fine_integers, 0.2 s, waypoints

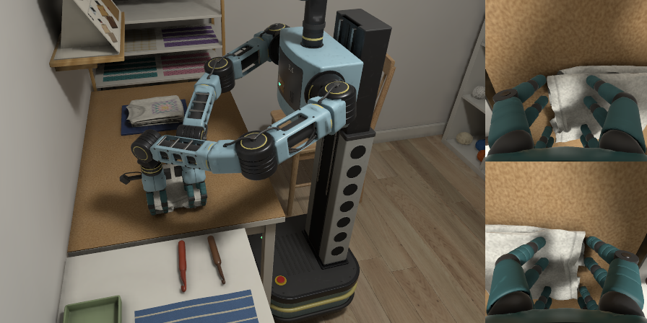R 457 142 809, 0 -8 -100, -3 100 -8, 58, tips 18 -37 131, 19 37 131, -19 37 131, -19 -37 131. L 568 142 809, -1 -11 -99, -2 -99 11, 57, tips 18 37 131, 19 -37 131, -19 -37 131, -19 37 131. Base. Camera 559 1079 1640, -21 -77 -60, -97 26 0
45674,14170,80945,-430,31366,-1183,5793,1844,-3708,13107,1857,3705,13115,-1857,3692,13107,-1857,-3667,13087,56838,14187,80880,30341,-334,-96,5707,1849,3654,13082,1857,-3673,13087,-1857,-3686,13100,-1857,3655,13113,0,0,0

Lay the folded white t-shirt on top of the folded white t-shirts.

45649,13585,80325,-455,31296,-1575,5855,1844,-3734,13108,1857,3751,13117,-1857,3738,13109,-1857,-3718,13089,56873,13558,80224,30224,-327,-88,5741,1849,3679,13084,1857,-3664,13108,-1857,-3751,13106,-1857,3704,13115,43,-63,-6
